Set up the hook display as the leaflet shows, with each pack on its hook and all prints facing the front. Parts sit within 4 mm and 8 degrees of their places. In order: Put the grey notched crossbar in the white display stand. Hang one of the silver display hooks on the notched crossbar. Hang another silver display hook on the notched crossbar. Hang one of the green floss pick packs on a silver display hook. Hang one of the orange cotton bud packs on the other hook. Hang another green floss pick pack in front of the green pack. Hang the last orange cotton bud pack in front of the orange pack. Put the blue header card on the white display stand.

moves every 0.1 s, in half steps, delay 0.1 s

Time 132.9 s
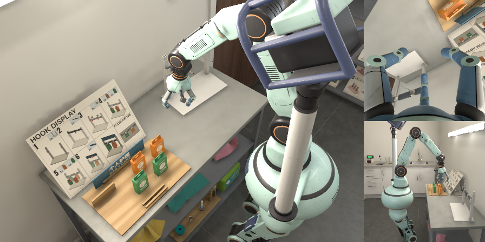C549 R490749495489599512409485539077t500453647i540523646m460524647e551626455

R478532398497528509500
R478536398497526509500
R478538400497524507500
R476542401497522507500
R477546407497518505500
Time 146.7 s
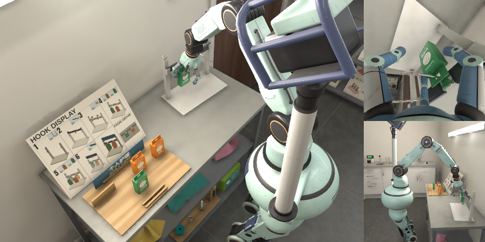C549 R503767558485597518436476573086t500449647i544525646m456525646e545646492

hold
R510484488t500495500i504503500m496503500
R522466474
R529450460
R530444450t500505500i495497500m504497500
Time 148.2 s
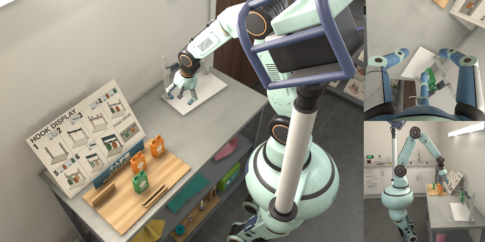C549 R496751506485597517431477569074t500454647i538522647m462522647e553626460

R453534407
R453538409498496500500
R452544413498494500500
R453550419
R454558427498498500500
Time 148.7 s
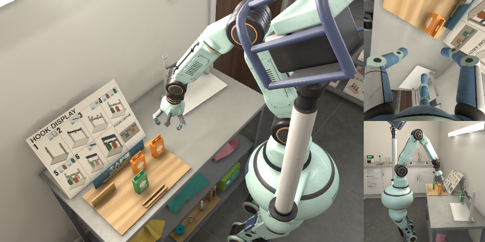C549 R483761482485598515428479566078t500453647i541523647m459523647e543629455

R458560438498498500500
R471552461
R485538482
R495522495
R498510498
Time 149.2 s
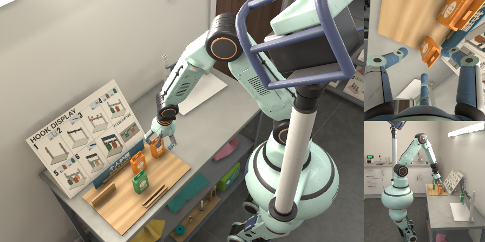C549 R475774471485598514428479566078t500453647i541523647m459523647e528638452

hold
hold
hold
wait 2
R496516503
R495534505500502500500t500501500i499500500m501500500
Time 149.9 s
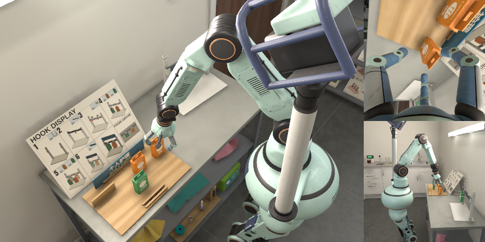C549 R475775471485598514428479566078t500453647i541523647m459523647e528638452

R493542505t500504499i495497499m505497499
R493540505500502500500t500505500i496498500m504498500
R495536505t500512500i489494500m511494500
R495528505t500512500i490494500m510494500
R497516505t500508500i493496500m507496500
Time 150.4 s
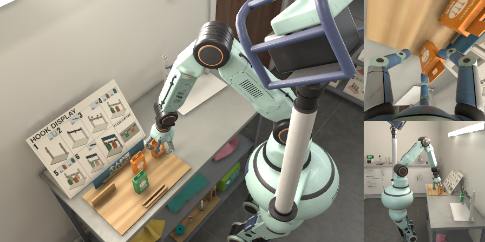C549 R473785472485598514428480567063t500462647i534520647m465520647e521645454

Rt500499500i497499499m504499499
Rt500499499i494498498m506498498
Rt500499499
hold
hold
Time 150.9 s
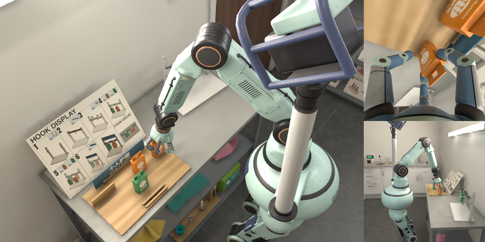C549 R473787472485598514428479567058t500465646i534517646m466517646e519647455

hold
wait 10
R505480503
R510458510
R526444530
R543444549500502500500
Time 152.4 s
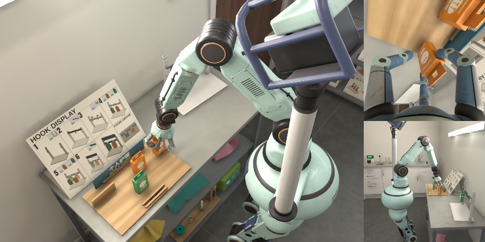C549 R474781474485598514428479567057t500465646i534517646m466517646e523643455

R558452563
R565462568500502500500
R570468571500504500500
R570474571502504500500
R572478570502504498500
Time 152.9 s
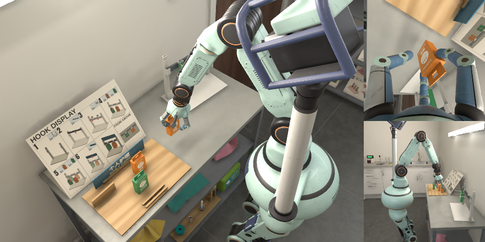C549 R491769492484598514430479569057t500465646i534517646m466517646e538633461

R574482572502504498500
R572484574502504500500
R572488574500504500500
R572488574500504498500
R573492576502504498500
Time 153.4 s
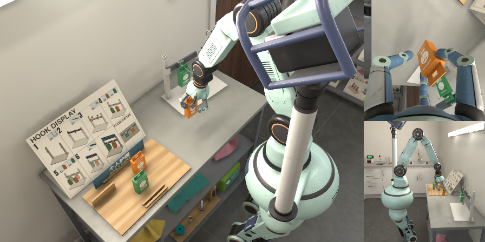C549 R511765511485598515433479571057t500465646i534517646m466517646e550629467

R571494579
R569496579502504500500
R565498580
R562498584502504498500
R556500587
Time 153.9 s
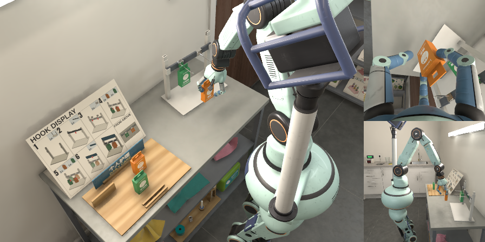C549 R529763533485598516435478573057t500465646i534517646m466517646e559630476

R548502589502502500500
R535502591502502500500
R520504588
R506504566
R495502541
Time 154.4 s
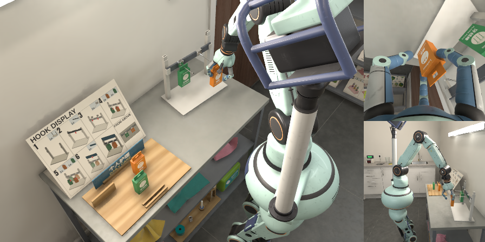C549 R539764556486598516437478574057t500465646i534517646m466517646e563636489

R493500519
R495500507
R498500502
hold
hold
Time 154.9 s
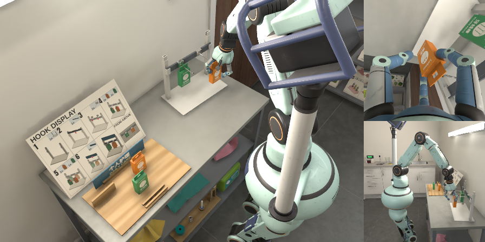C549 R538764560486598517437478574057t500465646i534517646m466517646e562639492

hold
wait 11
R498500502
R492500510
R485500517500500502500
R483502517
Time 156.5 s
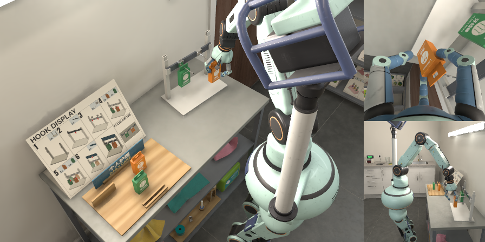C549 R537764562486598517437478574057t500465646i534517646m466517646e562640493

R486502515
R488502512
R488504514
R488506514
R488506514
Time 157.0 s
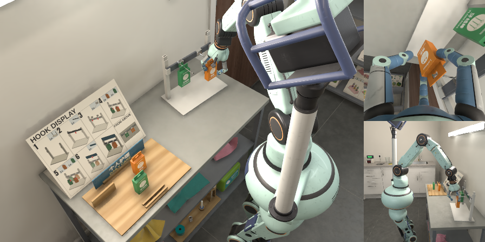C549 R533765566485597517437478574057t500465646i534517646m466517646e560642495

R482502522
R476500527
R473502531
R471502534
R475500529
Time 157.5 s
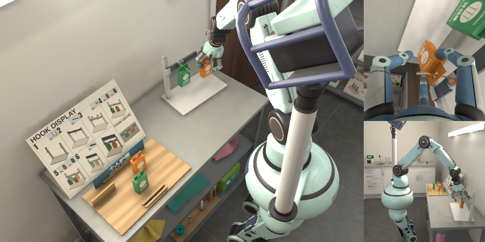C549 R528766573485597517437478574057t500465646i534517646m466517646e558647499

R480498522
R488500514
R495500507
hold
hold
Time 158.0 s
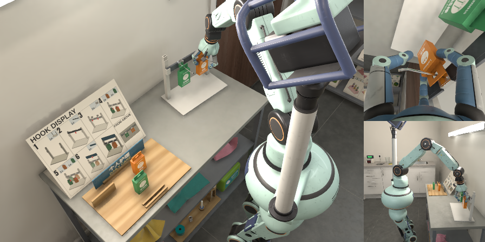C549 R524766577485597517437478574057t500465646i534517646m466517646e556650502

hold
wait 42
R500504500i494500499m506500499
R500508500t500496501i498502500m502502500
R500508498t500486501i508507500m492507500
Rt500484501i510508500m490508500
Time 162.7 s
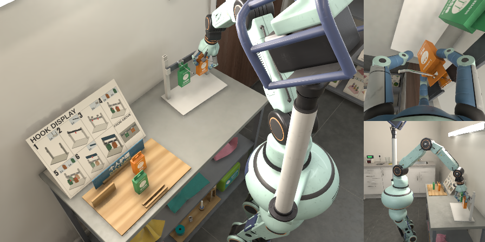C549 R524767577485597517437477574060t500464646i534518646m466518646e555651502

R502502498i511508500m489508500
R504502497i506504500m494504500
Rm498502500
hold
hold
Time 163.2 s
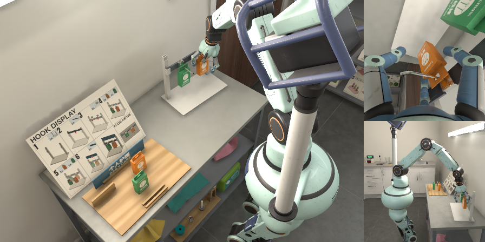C549 R524768577485597517437477574087t500449647i545526647m455526647e556651502

hold
hold
R510484488t500495500i504502500m496502500
R520466474
R530450462
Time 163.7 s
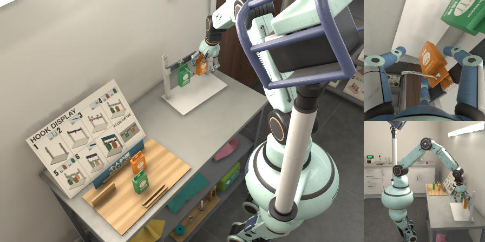C549 R525766576485597517437477574088t500448647i545526647m455526647e556649501

R532444450t500505500i496498500m504497500
R521442433500500500500t500505500m504497500
R506446420t500505500
R485456407500498498500t500504500i496498500m504498500
R471472404t500508499i489494499m511494499
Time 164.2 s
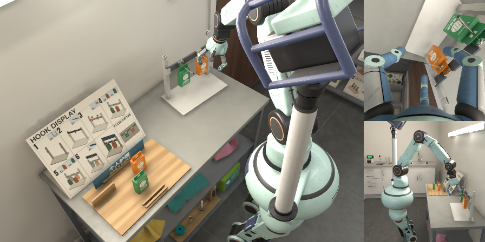C549 R531752560485597518437476574085t500449647i544525647m456525647e562634485

R460486403498498500500t500503500i497499500m503499500
R454494405498496500500t500513498i483490497m517491497
R450498403t500498500i503502500m497502500
R450500403
R451504405496498501500i509505501
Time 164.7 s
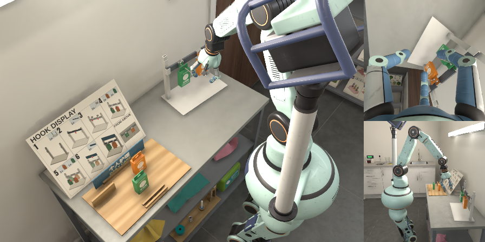C549 R520748534485597518435476572060t500460646i532519645m468519645e561626468

R449506408496496501500
R449508406498496498500
R451510405498496498500
R449510406
R451510405498496500500
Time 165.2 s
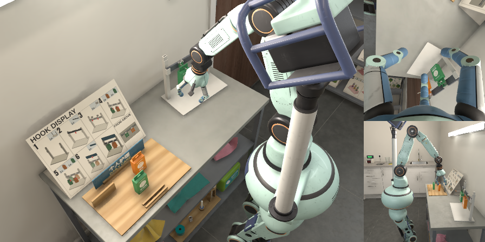C549 R506749508486598517433478571077t500453646i540523646m460524646e559624458

R451512405
R449514406498496500500
R449516408
R449516406
R449516408496496501500
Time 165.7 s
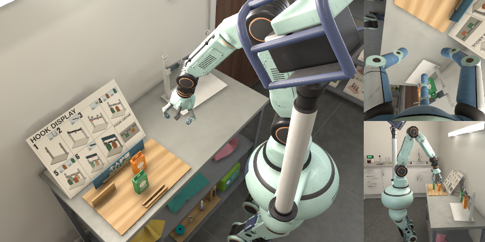C549 R493753483486598516431478569077t500453646i540523646m460524646e553624451

R449520406
R449522408
R449522408498498500500
R449524410498496500500
R447528410
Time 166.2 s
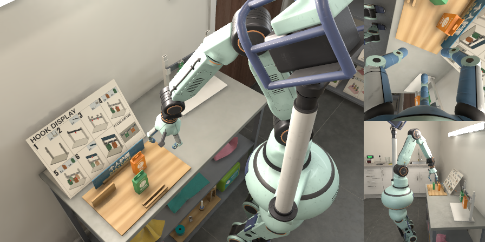C549 R479758457485598515430479568077t500453646i540523646m460524646e542628444

R446532414
R446536414498498500500
R450542424
R453546433
R466542457
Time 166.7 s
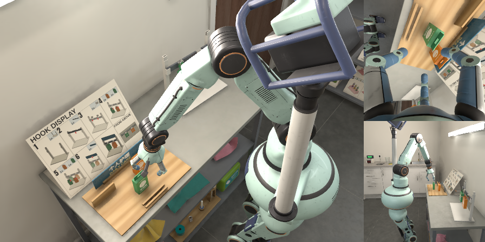C549 R464767434486598515428479567077t500453646i540523646m460524646e527637434

R480534481
R491520496
R496508499
hold
hold
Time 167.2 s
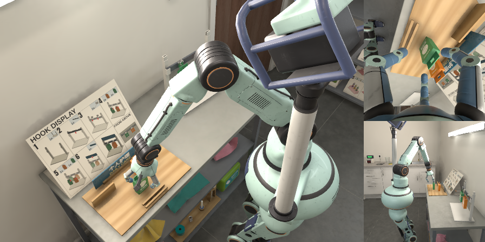C549 R459774428485598514428479567077t500453646i540523646m460524646e520644430

hold
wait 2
R499518504
R497536507
R495544507t500504500i495497500m505497500
R493542507t500505500i496497500m504497500
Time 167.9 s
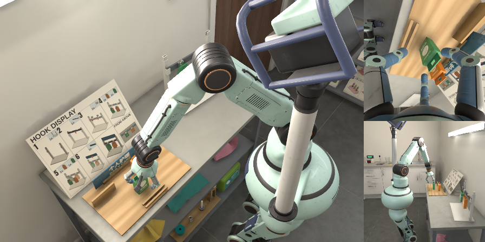C549 R459778429485598514428479567077t500453646i540523646m460524646e518646430

R495536505t500512500i490494500m510494500
R495530505500500502500t500512500i490494500m510494500
R496518503t500511500i490494500m510494500
Rt500499499i497499499m503499499
Rt500498499i494498498m506498498
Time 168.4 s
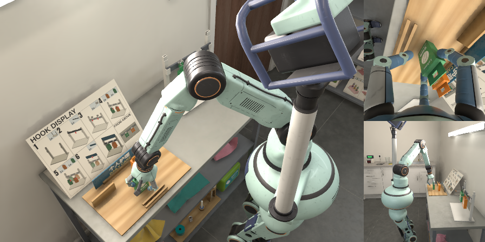C549 R457787430485598514429479567057t500467646i534518647m466518647e513651430

Rt500498499
hold
hold
hold
hold
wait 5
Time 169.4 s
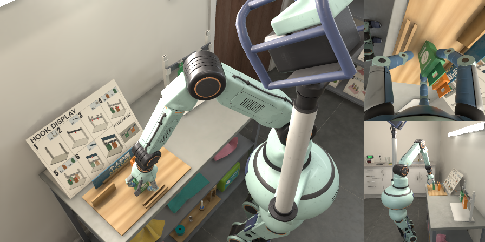C549 R457787430484598514429479567058t500465645i534517646m466517646e513651430

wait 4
R505478505
R511454514
R523440537
R537438558
R546442573500502500500
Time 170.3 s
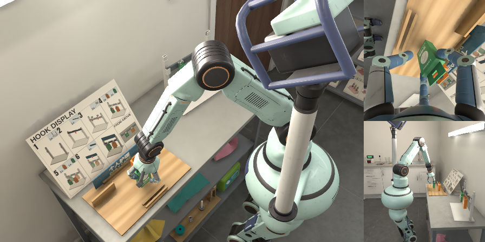C549 R461777436484598514429479567058t500465645i534517646m466517646e519645433

R551450578
R552456584500502498500
R554460586502504498500
R554464588502504500500
R554466588502504500500
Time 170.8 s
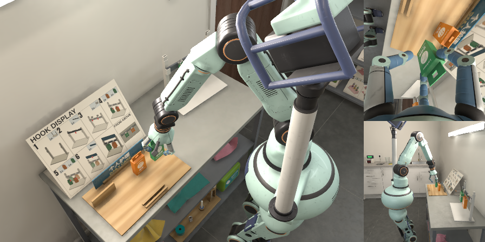C549 R475764458484598514430479568058t500465645i534517646m466517646e534633444

R554470588502504498500
R555474590502504498500
R553478590500504500500
R555480592500504500500
R555482594502504500500
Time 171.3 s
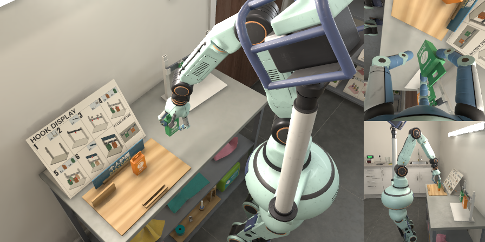C549 R490757482485598514433479571058t500465645i534517646m466517646e548626452

R555486594502504500500
R555494594502504498500
R553498594502504498500
R552506596502504500500
R550512597502504500500
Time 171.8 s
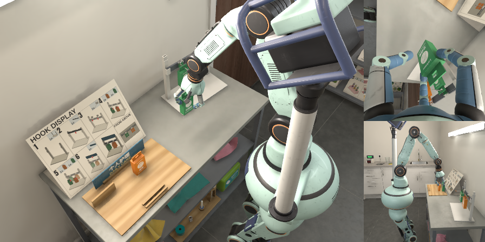C549 R505754507485598515435479573058t500465645i534517646m466517646e555625460

R546520599
R540526598502504500500
R533532596
R521534586
R508528566
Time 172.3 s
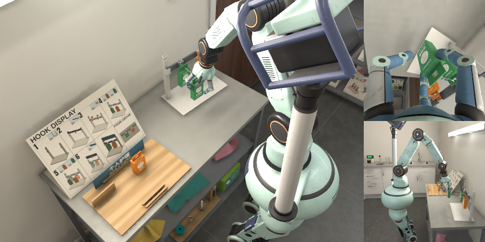C549 R516761533485598515437479575058t500465645i534517646m466517646e555631475

R495518541
R494508521
R496504509
R498500502502500500500
R500500500
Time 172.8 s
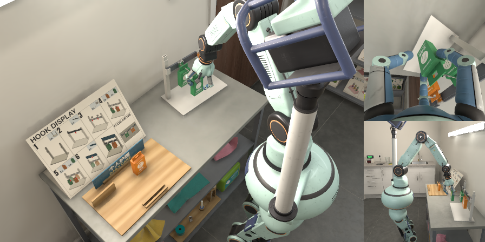C549 R516765542486598516437479575058t500465645i534517646m466517646e553636483

hold
hold
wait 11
R498500502
R492500510502500502500
R483500519
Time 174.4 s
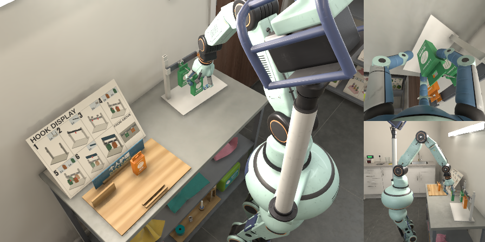C549 R516765542485598517437478574058t500465645i534517646m466517646e552636483

R481500520502500502500
R485502517
R488502514
R488504514
R485504517
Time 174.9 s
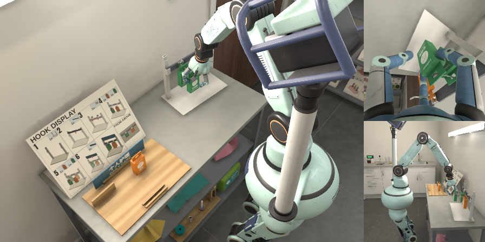C549 R512765547485597518437477574058t500465645i534517646m466517646e551638485

R483504519
R482504522
R480502522
R487500517
R493498507
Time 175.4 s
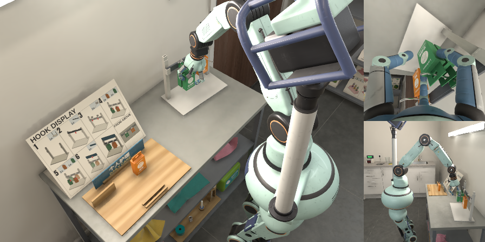C549 R507766552485597518437477574058t500465645i534517646m466517646e548642488

hold
R500500500
hold
hold
hold
hold
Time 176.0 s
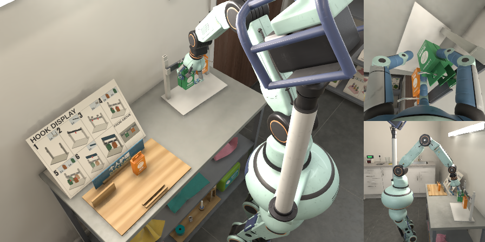C549 R507766553485597518437476574058t500465645i534517646m466517646e548643489

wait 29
R500504500
R500508498t500496501i498502500m502502500
Rt500486501i508507500m492507500
R502504498t500484501i510509500m490508500
Ri511508500m489508500
R504502497i506504500m494504500
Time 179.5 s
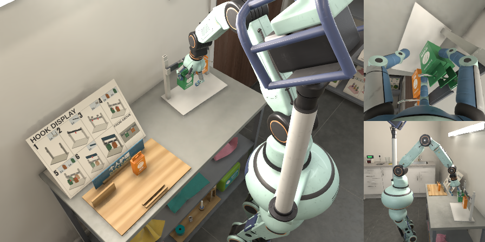C549 R507767552485597518437476574074t500454646i539522646m461522646e547643489

Ri502501500m498502500
hold
Rm501500500
hold
hold
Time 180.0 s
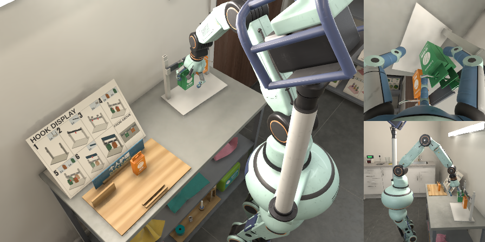C549 R507767552485597518437476574087t500449646i544526646m455526646e548643489

hold
R510484488t500495500i504502500m496502500
R520468476
R527454461
R529452446t500505500i495497500m505497500
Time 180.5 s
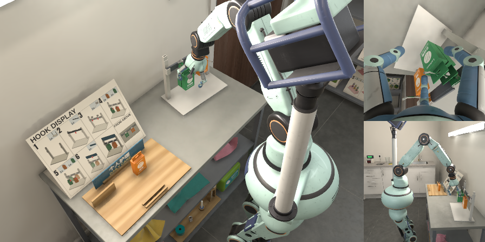C549 R509764550484597518437476574092t500446647i547527646m454527646e550640486

R517456426i495497500m505497500
R502464410498498500500
R484476401498498498500t500501500i499500500m501499500
R470486400498498498500t500509499i488493499m512493499
R458492404498496498500t500503500i498499500m502499500
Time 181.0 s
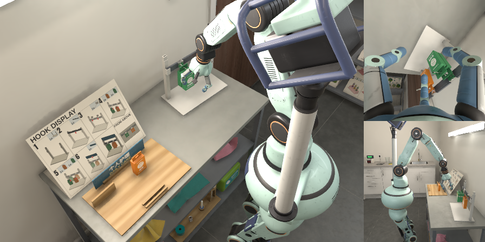C549 R512753529484597518437476573083t500450647i543525646m457525646e556628470

R453496407t500513498i483490497m516490497
R449500408498496498500t500498501i504502501m496502501
R443502409498496500500
R441506411498496500500
R440508413498496500500t500497500i504502500
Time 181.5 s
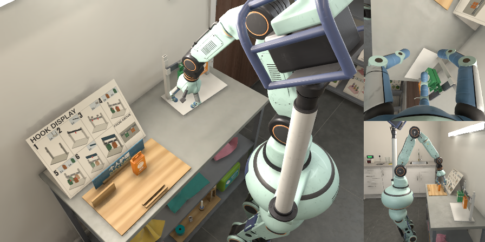C549 R497753501485597517434477571073t500455647i539522647m461522647e553625457

R438510416496496499500
R434514414496496501500
R434516416498494500500
R437518418
R437524420498496500500
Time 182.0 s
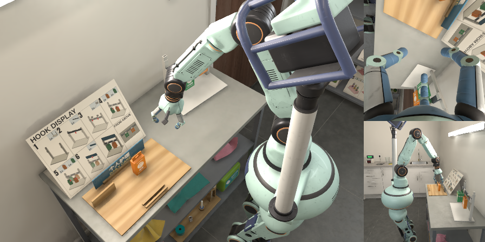C549 R481755480485598516431478569078t500453647i541523647m459523647e545628452

R435528420498496500500
R438532424498496500500
R438540424
R443548433498498500500
R449554442
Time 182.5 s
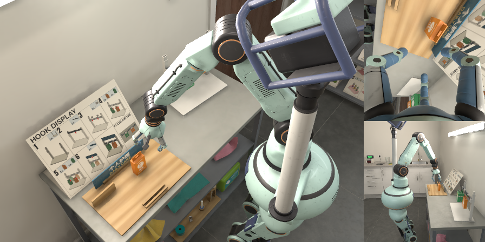C549 R464764459485598515429479567078t500453647i541523647m459523647e530636445

R465548464
R483534485
R493518497
R498508498
hold
